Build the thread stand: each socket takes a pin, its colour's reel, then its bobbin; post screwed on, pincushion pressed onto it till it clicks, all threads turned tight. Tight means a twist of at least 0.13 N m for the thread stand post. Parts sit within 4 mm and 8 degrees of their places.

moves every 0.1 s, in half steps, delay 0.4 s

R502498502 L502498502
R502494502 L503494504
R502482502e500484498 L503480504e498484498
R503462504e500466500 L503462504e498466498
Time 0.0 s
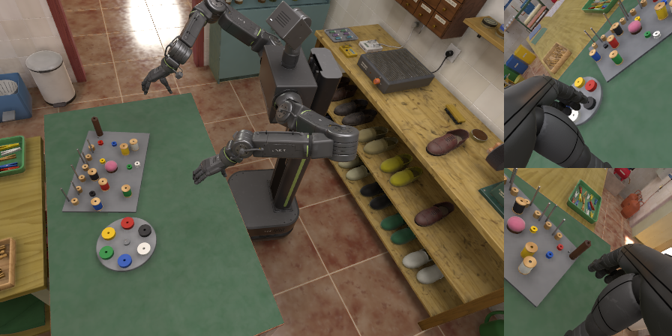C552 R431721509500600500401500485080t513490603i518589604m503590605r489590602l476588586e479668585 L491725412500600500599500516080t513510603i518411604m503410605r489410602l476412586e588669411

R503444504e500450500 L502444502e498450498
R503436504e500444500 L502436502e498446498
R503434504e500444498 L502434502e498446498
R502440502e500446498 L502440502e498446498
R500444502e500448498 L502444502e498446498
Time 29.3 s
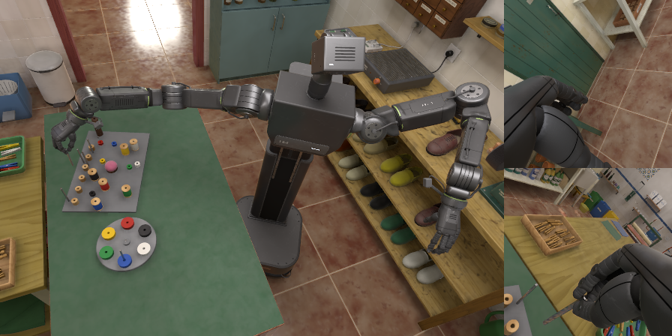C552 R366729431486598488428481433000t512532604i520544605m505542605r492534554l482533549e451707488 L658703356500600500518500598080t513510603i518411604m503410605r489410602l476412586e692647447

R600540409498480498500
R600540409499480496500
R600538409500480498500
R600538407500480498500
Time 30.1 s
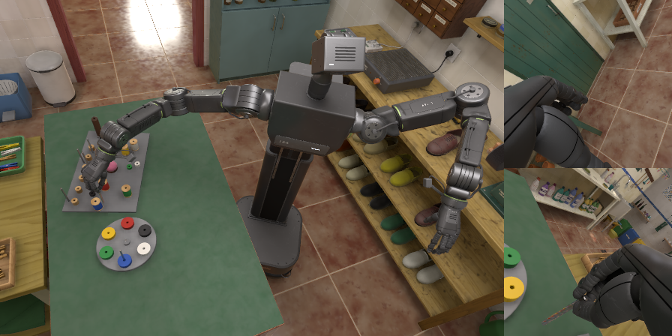C552 R399740400490598486446483418000t512532604i520544605m506543605r492534554l482533549e453713488 L658703356500600500518500598080t513510603i518411604m503410605r489410602l476412586e692647447

R595536414500480498500e485492441
R588534421498482498500
R571526435498486498500
R554518452498490498500
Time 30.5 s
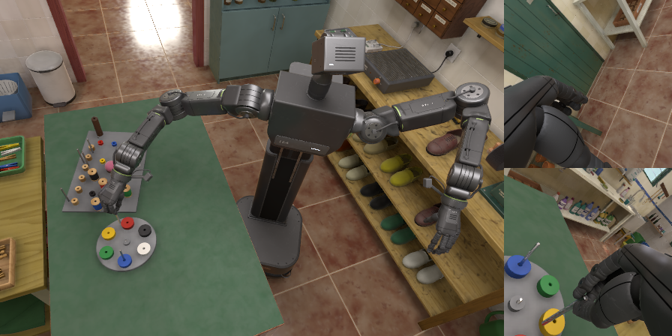C552 R416747383491599485455483412000t512532604i520544605m506543605r492534554l482533549e451712482 L658703356500600500518500598080t513510603i518411604m503410605r489410602l476412586e692647447

R532510473
hold
hold
hold
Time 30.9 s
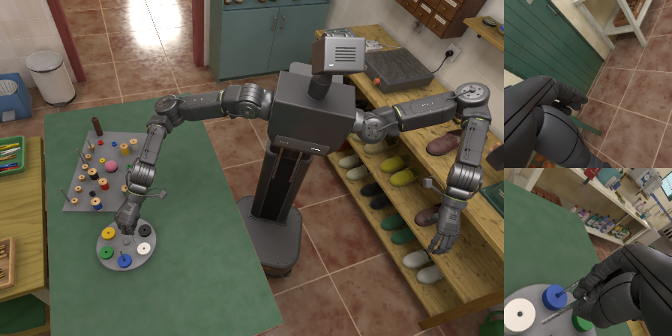C552 R431753369493599485464483408000t512532604i520544605m506543605r492534554l482533549e449713472 L658703356500600500518500598080t513510603i518411604m503410605r489410602l476412586e692647447

hold
R500498500
hold
R503502504502500500500
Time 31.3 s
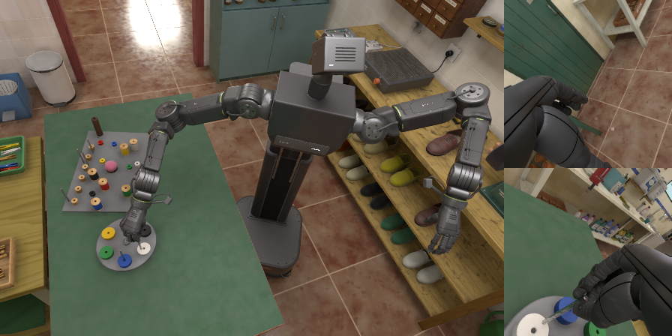C552 R435754366494599484466483407000t512532604i520544605m506543605r492534554l482533549e450715469 L658703356500600500518500598080t513510603i518411604m503410605r489410602l476412586e692647447

R509510509504500501500
R512516512
R510516511
R505514507
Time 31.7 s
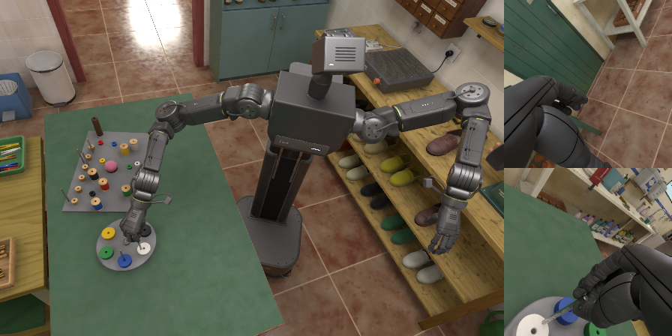C552 R434754365494599484466483407000t512532604i520544605m506543605r492534554l482533549e450715469 L658703356500600500518500598080t513510603i518411604m503410605r489410602l476412586e692647447

R502512502
R500510502
hold
hold
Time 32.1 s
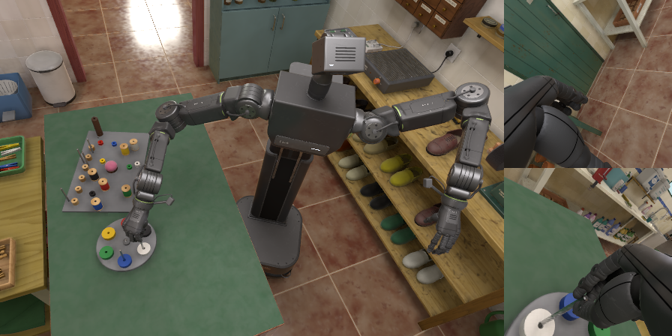C552 R436756367494599486467485407000t512532604i520544605m506543605r492534554l482533549e451716470 L658703356500600500518500598080t513510603i518411604m503410605r489410602l476412586e692647447

R500500502
hold
hold
R501500504
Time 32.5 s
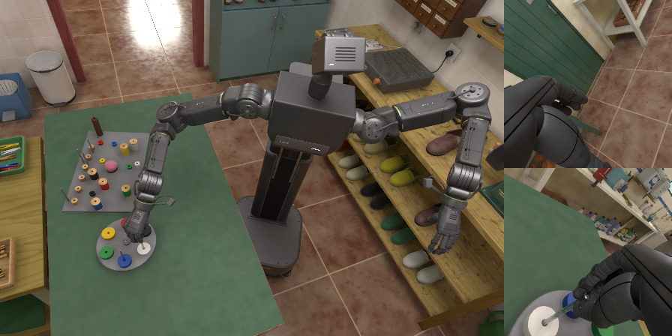C552 R436758367494599486467485407000t512532604i520544605m506543605r492534554l482533549e451717470 L658703356500600500518500598080t513510603i518411604m503410605r489410602l476412586e692647447

R503500506t500501500i500499500
R503498508t500499500i500501500m500501500
R503498510t500498500i500502500m500502500
R501496508t500497500i500503500m500503500
R501490504t500496500i500504500m500504500
R500478502t500496500i500506500m500508500
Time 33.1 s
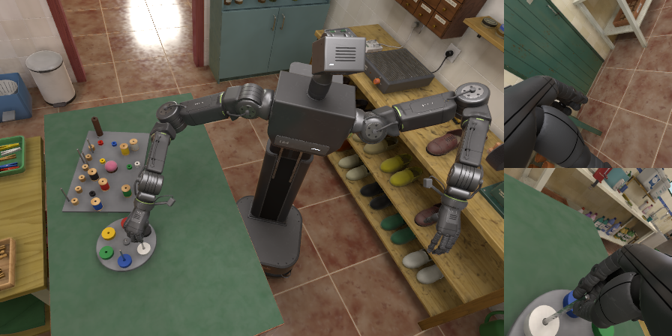C552 R436758367494599486466485407000t512532604i520545606m506543605r492534554l482533549e451717470 L658703356500600500518500598080t513510603i518411604m503410605r489410602l476412586e692647447

R501466504498498498500t500498500r500500501l500500501
R498466512
R493474519498500498500
R494486517498500498500
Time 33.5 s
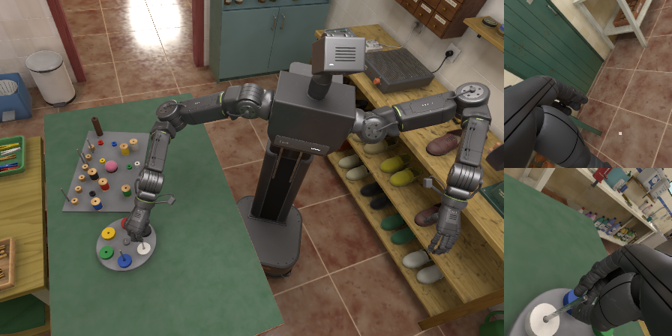C552 R436758368494599486466485407005t512529604i520548605m506546605r492534554l482533549e451716471 L658703356500600500518500598080t513510603i518411604m503410605r489410602l476412586e692647447

hold
hold
R500498502
hold
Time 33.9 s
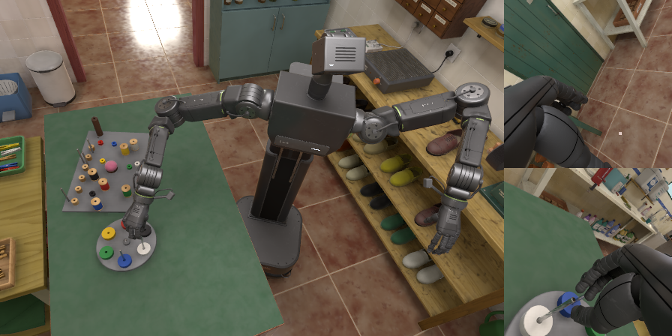C552 R436752370495599485467484407013t512527604i520552605m506552605r492534555l482533550e449713473 L658703356500600500518500598080t513510603i518411604m503410605r489410602l476412586e692647447

R501498504
R503504508
R506508511
R506514511
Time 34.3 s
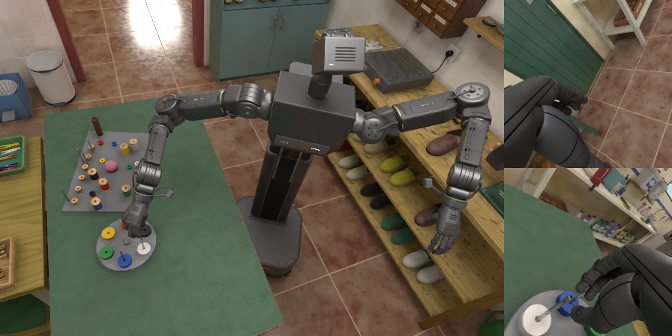C552 R436752370495599484467483407013t512527604i520552605m506552605r492534555l482533550e449712474 L658703356500600500518500598080t513510603i518411604m503410605r489410602l476412586e692647447

R503516508500500502500
R500522502
R500528500
R498534500
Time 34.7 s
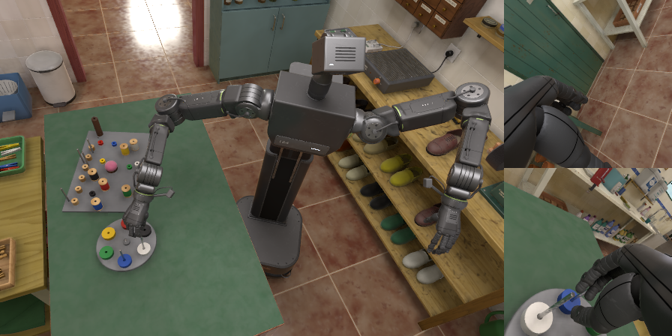C552 R436753371495599484467483407013t512527604i520552605m506552605r492534555l482533550e449712475 L658703356500600500518500598080t513510603i518411604m503410605r489410602l476412586e692647447

R498538500
R496530501
hold
hold
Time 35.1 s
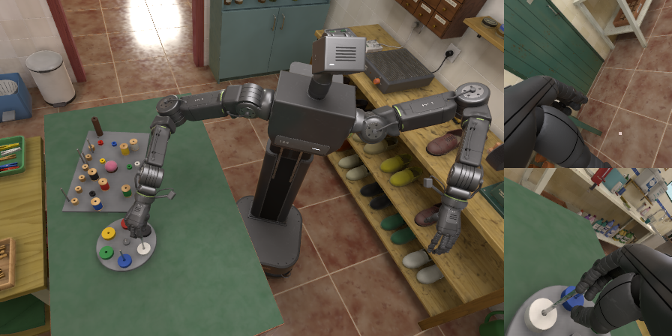C552 R436756371494599484467483407013t512527604i520552605m506552605r492534555l482533550e450714475 L658703356500600500518500598080t513510603i518411604m503410605r489410602l476412586e692647447

hold
Ri500502501
R496518503i500503502
R493502505504502499500e494488503
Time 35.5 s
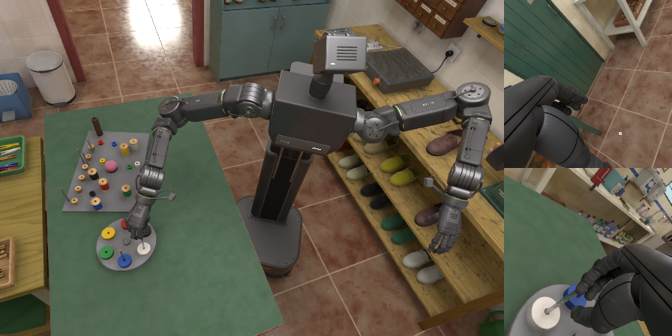C552 R436758371494598483467482407012t512527604i520551604m506552605r492534555l482533550e451715475 L659703357500600500518500598080t513510603i518411604m503410605r489410602l476412586e692647447

R486488512504504499500i501504502
R465482537502512500500
R442478563500518500500
R426482588500522500500i500499499
R418486601500524500500i500498499
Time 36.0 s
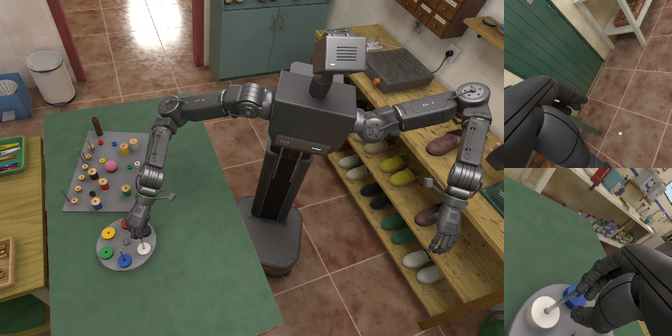C552 R436758372494598483467482407013t512527604i520552606m506552605r492534555l482533550e451715475 L658704356500600500518500598080t513510603i518411604m503410605r489410602l476412586e692647447

R412492604500526500500
R410494604500526502500
R408498604500526502500
R408498604500526502500
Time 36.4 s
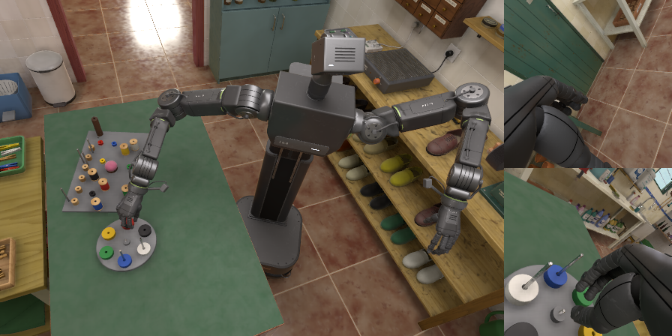C552 R428755380493598484459483410014t512527604i520554606m506552605r492534555l482533550e451712482 L658703356500600501518499598080t513510603i518411604m503410605r489410602l476412586e692648447

R408498604500526502500
R410498604500526502500
R410500604500524502500
R410500604500524502500
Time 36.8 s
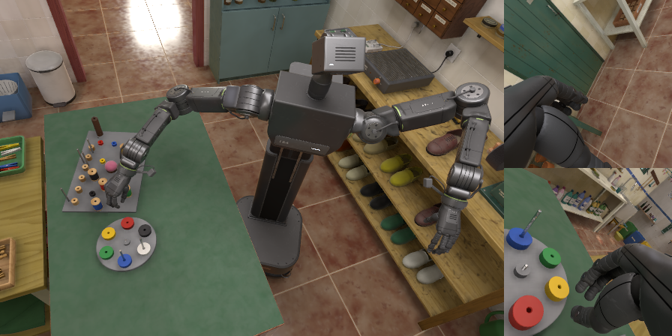C552 R413754398491598485446482417013t512527604i520552605m506552605r492534555l482533550e456715493 L658703356500600500518500598080t513510603i518411604m503410605r489410602l476412586e692648447

R410500604500526502500
R410500604500526502500e504490514
R410500604500526502500
R410500602500524502500
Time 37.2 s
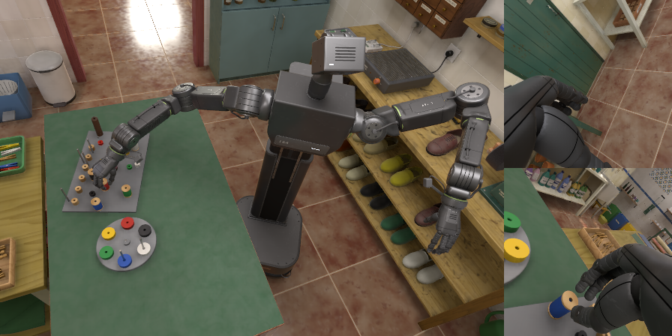C552 R395754418488598486434482427013t512527604i520552605m506552605r492534555l482533550e460716500 L658703356500600500518500598080t513510603i518411604m503410605r489410602l476412586e692648447

R410500602500526502500
R412500602500526502500
R415502597500524502500
R422504590500522502500
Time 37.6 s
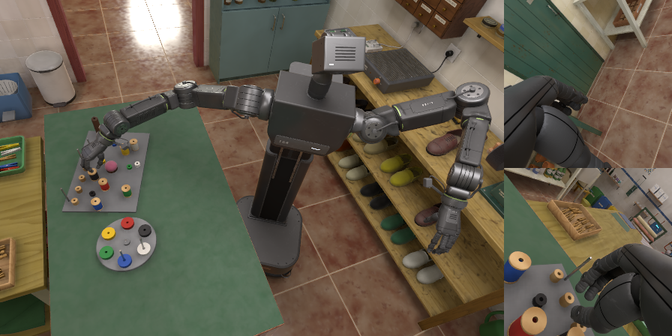C552 R380754435485598488424481438013t512527604i520552605m506552605r492534555l482533550e461715502 L658703356500600500518500598080t513510603i518411604m503410605r489410602l476412586e692647447

R439510569500520502500
R457514551500516502500
R477510525500510502500
hold
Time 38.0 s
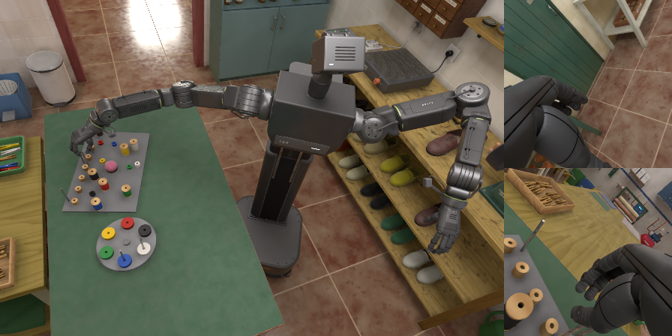C552 R367754451484598490417481448013t512527604i520552605m506552605r492534555l482533550e459713500 L658703356500600500518500598080t513510603i518411604m503410605r489410602l476412586e692647447

R499500504
hold
hold
R498512498
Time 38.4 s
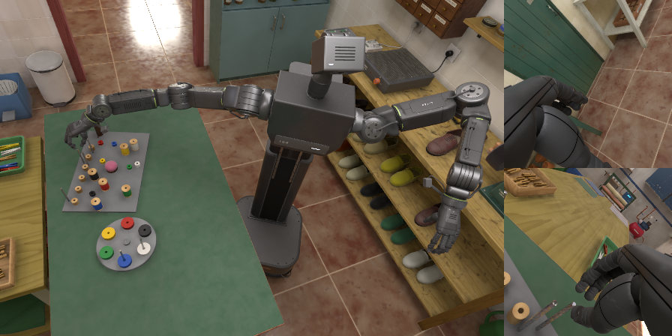C552 R358756461483598491412480456013t512527604i520552605m506552605r492534555l482533550e456712496 L658703356500600500518500598080t513510603i518411604m503410605r489410602l476412586e692647447

R495524495
R495532495
R497532496
R500522500
R502510502
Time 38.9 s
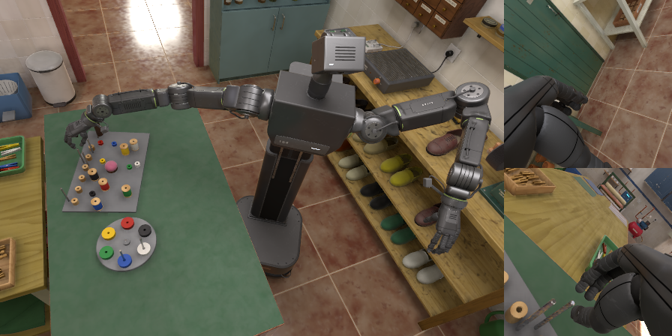C552 R358757461482598491412480457013t512527604i520552605m506552605r492534555l482533550e456712495 L658703356500600500518500598080t513510603i518411604m503410605r489410602l476412586e692647447

hold
hold
hold
Rt500502500i500497500m500497500l501500500
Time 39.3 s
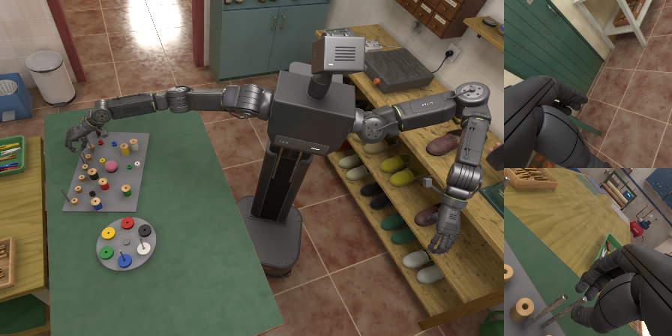C552 R357762460482598491412480457013t512527604i520552605m506552605r492534555l482533550e456714492 L658703356500600500518500598080t513510603i518411604m503410605r489410602l476412586e692647447

Rt500504500i500495500m500495500
Ri500495500m500495500
Rt500504500i500494500m500495500
Rt500504500i499494500m500495500
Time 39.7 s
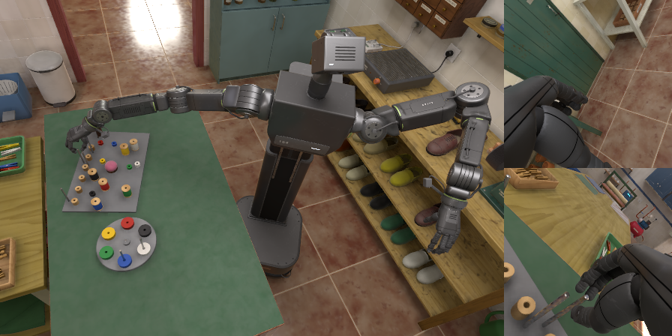C552 R357763460482598491412480457013t512527604i520552605m506552605r492534555l482533550e456714492 L658703356500600500518500598080t513510603i518411604m503410605r489410602l476412586e692647447

Rt500504500i499495500m500495500
Rt500501500m500498499
Ri500498499l500500499
Rr500500499
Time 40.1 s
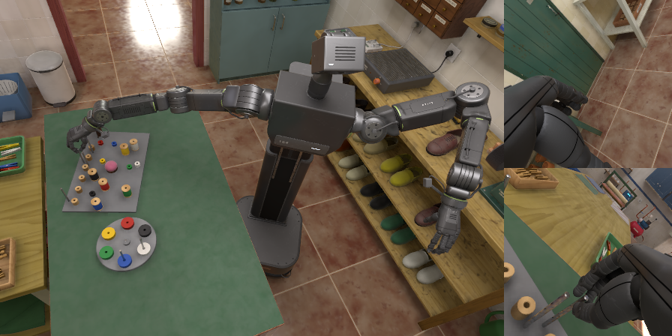C552 R357763460482598491412480457002t512531604i521546606m506546605r492534555l482533550e456714492 L658703356500600500518500598080t513510603i518411604m503410605r489410602l476412586e692647447

hold
Ri500501500
hold
R502496500500500502500
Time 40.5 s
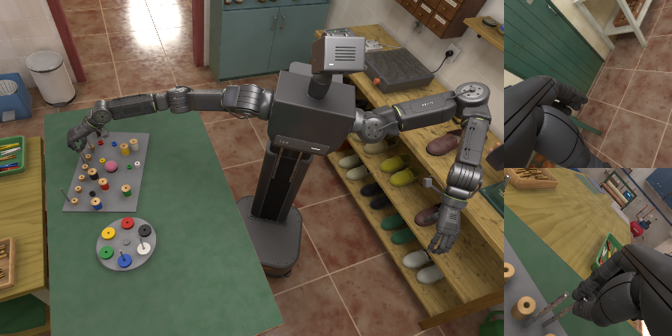C552 R357763460482598491412480457000t512531605i520542606m506544605r492534555l482533550e456714492 L658703356500600500518500598080t513510603i518411604m503410605r489410602l476412586e692647447

R502478502497496507500
R502454502494494511500
R504422501492490513500
R504396499492488515500e510482539
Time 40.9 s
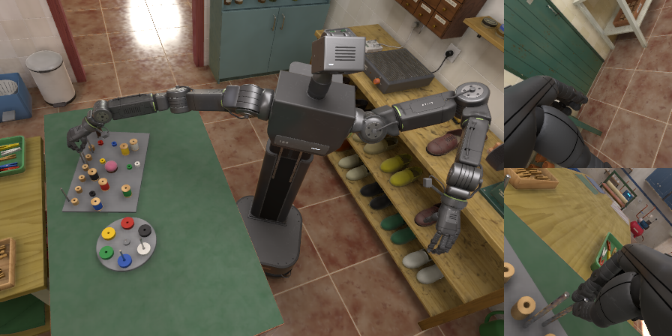C552 R357763460482598491412480457000t512531605i519541605m506544605r492534554l482533549e456714492 L658703356500600500518500598080t513510603i518411604m503410605r489410602l476412586e692647447

R505376493490488518500e507476537
R508368485490488518500
R510368470490488516500
R514380454490488514500
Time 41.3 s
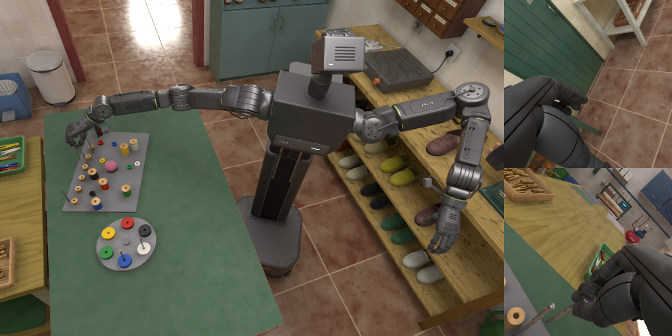C552 R357757460478597488414475455000t512531605i519540605m506544605r492534554l482533549e457714496 L658703356500600500518500598080t513510603i518411604m503410605r489410602l476412586e692647447

R519416424492488511500
R524458400495488507500
R527500381498488502500e484492476
R528524375498488500500e482492470
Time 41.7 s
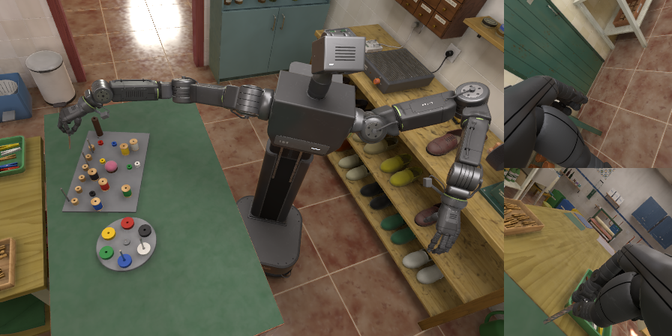C552 R358732457469593481422463450000t512531605i519540605m506544605r492534554l482533549e458710501 L658703356500600500518500598080t513510603i518411604m503410605r489410602l476412586e692647447

R532538374498488500500e481494468
R539542377500488500500e481496464
R545542378500488500500e483494464
R552542381500488498500
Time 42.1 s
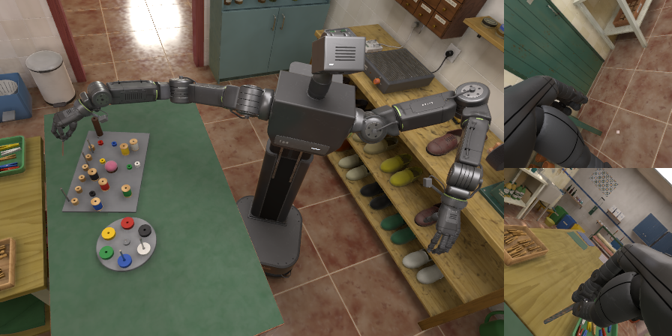C552 R361725442466591476426459446000t512531605i519540605m506544605r492534554l482533549e456708499 L658703356500600500518500598080t513510603i518411604m503410605r489410602l476412586e692647447

R558542385500488498500
R562542386500488498500
R567542387500488498500
R569540389502486498500
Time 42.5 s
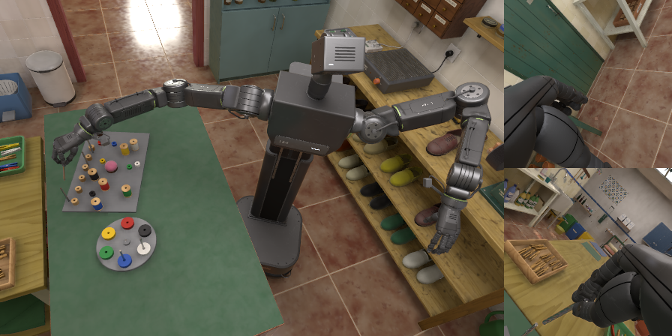C552 R367733418468591474431459441000t512531605i519540605m506544605r492534554l482533549e453707493 L658703356500600500518500598080t513510603i518411604m503410605r489410602l476412586e692647447

R571540391505486493500
R573540392509486491500
R572540399512488486500
R573538401514490486500
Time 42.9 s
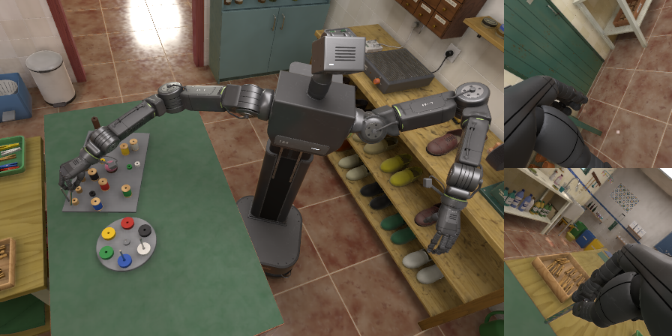C552 R377740398471592472434460436000t512531605i519540605m506544605r492534554l482533549e450706486 L658703356500600500518500598080t513510603i518411604m503410605r489410602l476412586e692647447

R571536405516490486500
R570534409514488488500
R560526423514486488500
R544518443514488488500
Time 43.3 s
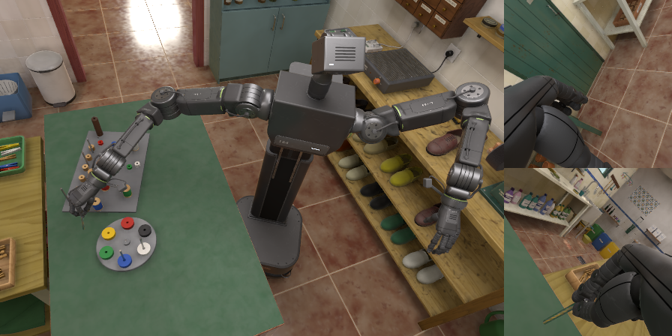C552 R390748379478594476438467429000t512531605i519540605m506544605r492534554l482533549e447704475 L658703356500600500518500598080t513510603i518411604m503410605r489410602l476412586e692647447

R526508468
R512502488505496495500
hold
hold
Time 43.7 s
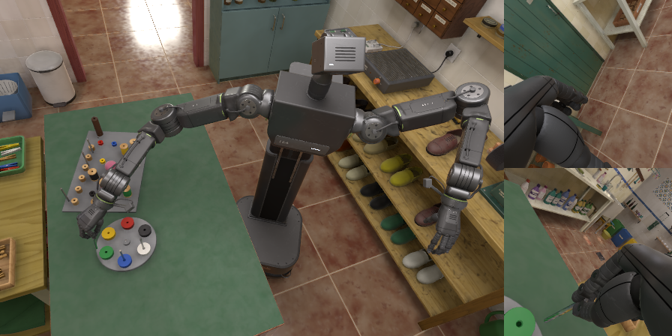C552 R401754364487598484440479423000t512531605i519540605m506544605r492534554l482533549e448711461 L658703356500600500518500598080t513510603i518411604m503410605r489410602l476412586e692647447

hold
hold
hold
R511504505504500501500
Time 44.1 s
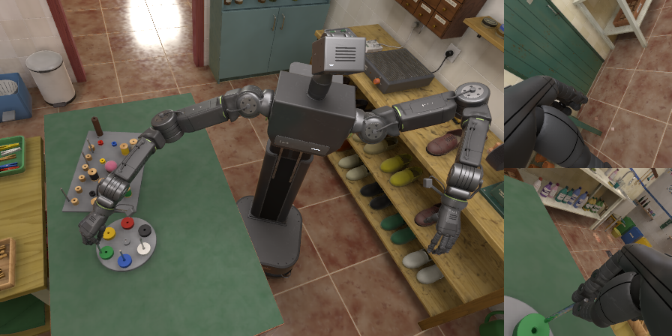C552 R403755361490599487442484420000t512531605i519540605m506544605r492534554l482533549e450713455 L658703356500600500518500598080t513510603i518411604m503410605r489410602l476412586e692647447

R519508507507500503500
R521512507508500503500
R515512506
R507512503
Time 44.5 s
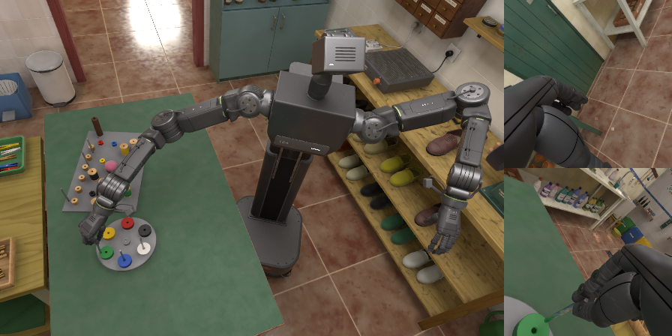C552 R403755361490599487442484420000t512531605i519540605m506544605r492534554l482533549e450713455 L658703356500600500518500598080t513510603i518411604m503410605r489410602l476412586e692647447

R502512502
hold
hold
hold
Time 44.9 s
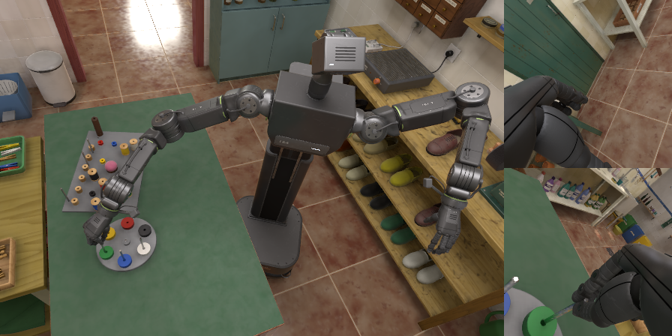C552 R406757362489599491442486420000t512531605i519540605m506544605r492534554l482533549e450713456 L658703356500600500518500598080t513510603i518411604m503410605r489410602l476412586e692647447

R503502506i501505501
R503502508t501500500i501505501m500502501
R505500507t501498500i501509502m500506501
R505498507t500496500i501511501m500508500r500500501l500500501
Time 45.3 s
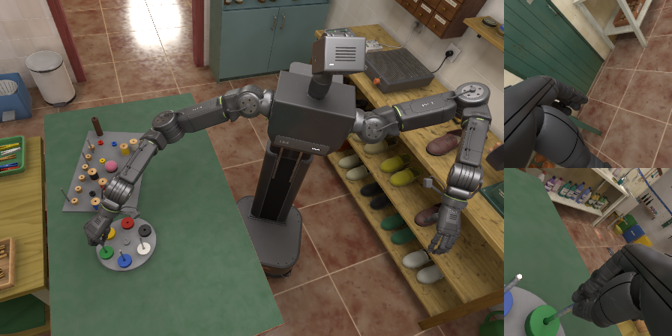C552 R406758362489599491442486420000t512531605i519540605m506544605r492534554l482533549e450714455 L658703356500600500518500598080t513510603i518411604m503410605r489410602l476412586e692647447

R503494506t500496500i501511500
R503488506i500507499
R501476504496500501500i500503499
R501464504494498499500
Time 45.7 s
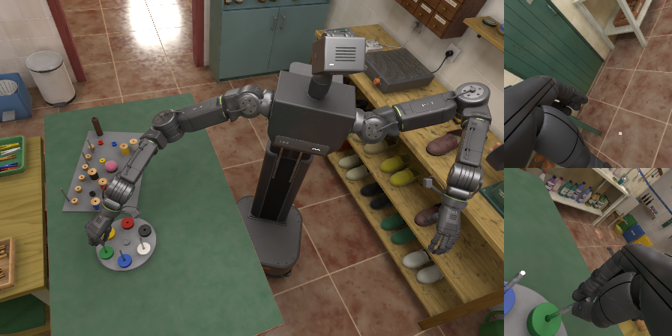C552 R407758363489599491442486420003t513530605i520544606m506548605r492534554l482533549e450714456 L658703356500600500518500598080t513510603i518411604m503410605r489410602l476412586e692647447

R496466513492498499500
R493476521492498499500
R493486519
hold
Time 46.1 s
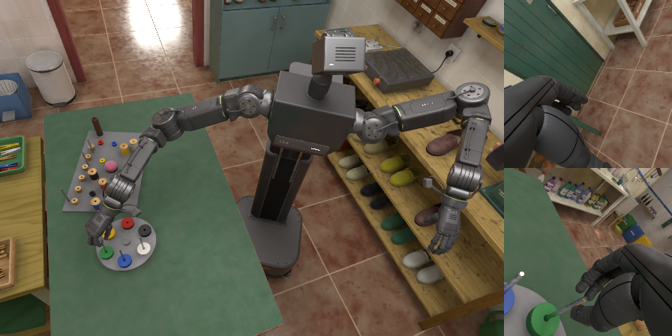C552 R407756363489599490442485420013t512527605i520552605m506552605r492534555l482533550e449713457 L658703356500600500518500598080t513510603i518411604m503410605r489410602l476412586e692647447

hold
hold
R507506505500502498500
R512510510
